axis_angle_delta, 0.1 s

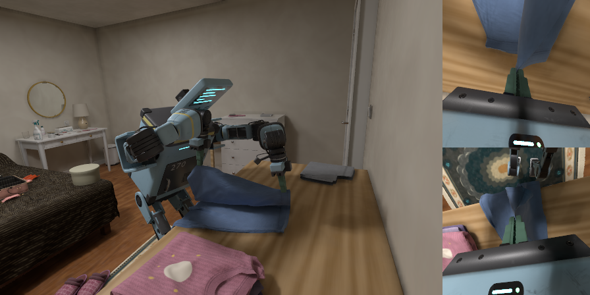R 308 -75 1010, -10 -2 -99, -29 96 1, 2. L 654 61 924, 17 6 -98, -30 95 1, 3. Base. Camera 1104 -785 1333, -66 71 -24, 74 67 -4

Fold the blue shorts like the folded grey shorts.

right position: 0.7 -2.5 -1.1; rotation: -0.92 0.38 -0.14 0.2; gripper: 0.0
left position: 0.3 -0.8 -0.4; rotation: 0.36 -0.70 -0.61 0.1; gripper: 0.0
base: 0.0 0.0 0.0
